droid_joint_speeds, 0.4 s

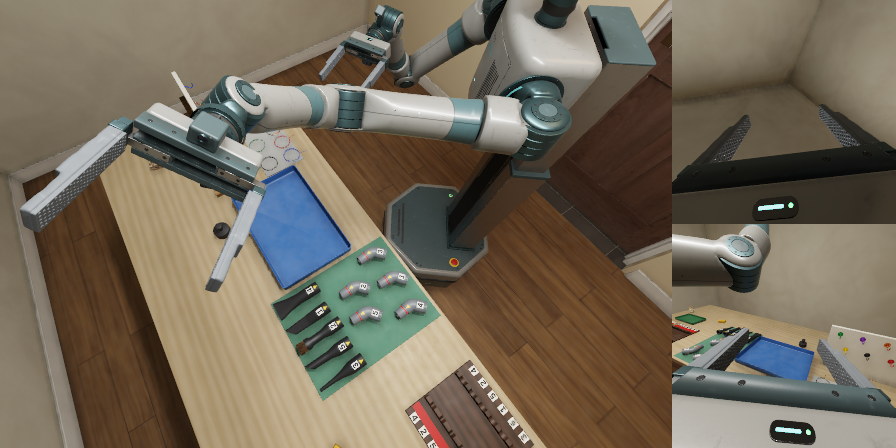R joints 29 17 -19 140 -125 72 5, 528 11 352, 48 86 -19, 87 -50 -7, 128. L joints 87 -6 49 79 48 29 -108, 629 694 754, -4 94 34, -88 13 -46, 128. Torso joints 749. Camera 449 768 995, 6 -42 -90, -99 -12 -1

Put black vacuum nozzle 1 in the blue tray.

[0.00, 0.00, 0.00, 0.00, 0.00, 0.00, 0.00, 0.00, -0.37, 0.29, -0.15, 0.19, -0.10, -0.47, 0.02, 0.00, 0.000]
